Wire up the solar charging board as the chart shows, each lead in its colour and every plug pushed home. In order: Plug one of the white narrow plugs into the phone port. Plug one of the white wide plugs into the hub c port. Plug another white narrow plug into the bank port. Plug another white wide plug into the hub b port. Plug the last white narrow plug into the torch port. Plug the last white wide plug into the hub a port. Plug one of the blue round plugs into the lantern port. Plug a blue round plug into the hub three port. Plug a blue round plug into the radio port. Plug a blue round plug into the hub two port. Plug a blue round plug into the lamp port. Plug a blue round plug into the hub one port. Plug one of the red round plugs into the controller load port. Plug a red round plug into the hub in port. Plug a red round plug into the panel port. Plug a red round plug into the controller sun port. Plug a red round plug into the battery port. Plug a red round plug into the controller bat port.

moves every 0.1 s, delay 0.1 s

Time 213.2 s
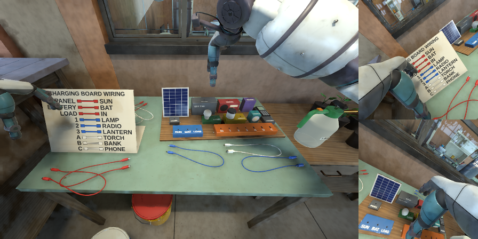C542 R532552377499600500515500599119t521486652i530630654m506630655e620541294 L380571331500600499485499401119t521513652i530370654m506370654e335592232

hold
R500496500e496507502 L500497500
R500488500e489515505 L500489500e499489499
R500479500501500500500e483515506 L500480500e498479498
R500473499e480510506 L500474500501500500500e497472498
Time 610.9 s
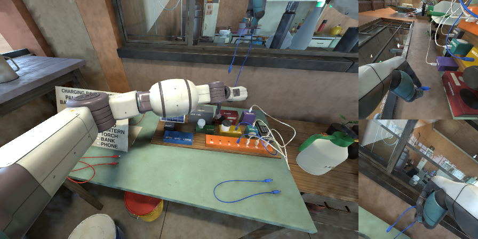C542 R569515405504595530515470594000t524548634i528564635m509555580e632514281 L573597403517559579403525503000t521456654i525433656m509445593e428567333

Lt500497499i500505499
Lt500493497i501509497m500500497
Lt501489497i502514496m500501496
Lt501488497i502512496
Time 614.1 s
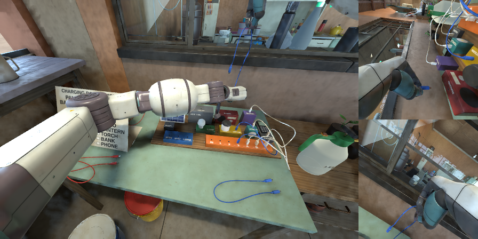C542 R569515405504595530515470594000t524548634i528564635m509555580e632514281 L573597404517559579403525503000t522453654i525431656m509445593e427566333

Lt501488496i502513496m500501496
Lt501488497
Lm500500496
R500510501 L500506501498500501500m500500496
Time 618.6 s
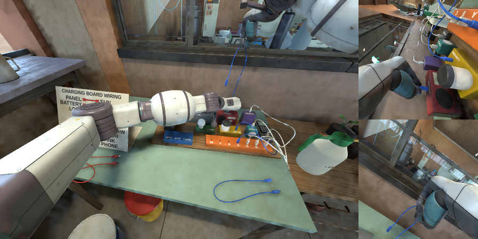C542 R569533406504595530515470594000t524548634i528564635m509555580e635523281 L572615404520566572404528500000t518449653i525430656m509444579e428575331

L499507502500500501500
L500506502500500504500
hold
hold
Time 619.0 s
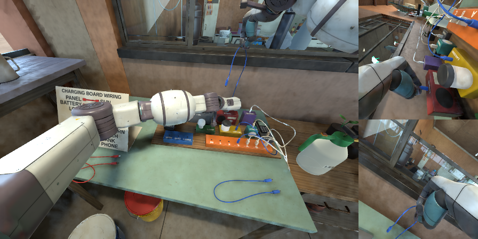C542 R569533406504595530515470594000t524548634i528564635m509555580e635523281 L572615404519566572404527501000t518449653i525430656m509444579e428574331

hold
hold
L499504501
L499502501
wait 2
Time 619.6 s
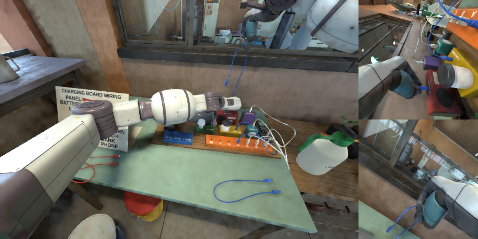C542 R569533406504595530515470594000t524548634i528564635m509555580e635523280 L572614404519567572403526501000t518449653i525430656m509444579e428573332

hold
L500500500500500500500
hold
hold
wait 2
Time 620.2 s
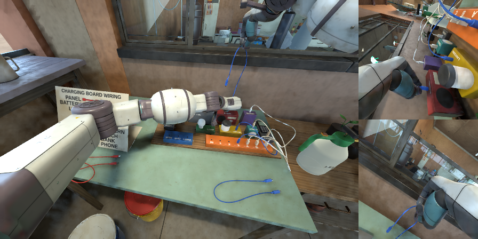C542 R569533406504595530515470594000t524548634i528564635m509555580e635523280 L572614404519567572404526501000t519450653i526431656m509444579e428573331

Lt504491497i501513496m500501502
Lt503503499i499500499m500501507
Lt503513500i498488500m500501513
Lt503514500i498488498
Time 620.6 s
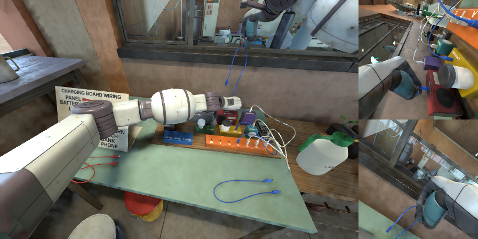C542 R569533406504595530515470594000t524548634i528564635m509555580e635523280 L572614404519567572403526501000t520454653i524429656m509446586e428573332

Lt502513500i498489498m500500507
Lt500506500i499496499
Lt500501500i500499500
hold
